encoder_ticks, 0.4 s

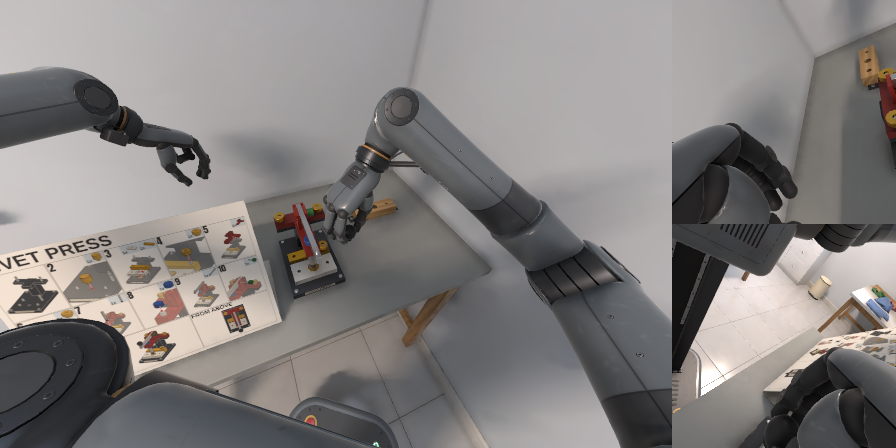R joints 68 26 -40 99 108 -101 -55, 436 67 991, 0 0 -100, -79 62 0, 22, tips 17 28 123, 25 67 125, 6 66 124, -14 42 56. L joints 71 124 -70 118 119 -49 -10, 483 451 1032, 0 0 -100, -94 33 0, 19, tips 17 -29 123, 25 -65 124, 6 -65 125, -13 -40 66. Torso joints 579. Base. Head 14 46. Camera 128 19 1335, 67 17 -72, 24 -97 0
2817,2343,1587,3171,3280,899,1418,22,17,28,123,25,67,125,6,66,124,-14,42,56,2857,3460,1255,3394,3400,1488,1929,19,17,-29,123,25,-65,124,6,-65,125,-13,-40,66,579,0,0,2048,2206,2573

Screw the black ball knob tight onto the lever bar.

2932,2291,1512,3111,3375,891,1317,7,18,40,120,24,58,123,6,61,123,-13,42,56,2857,3461,1255,3395,3401,1488,1928,19,17,-30,123,25,-65,124,6,-65,125,-13,-40,66,578,0,0,2048,2206,2573
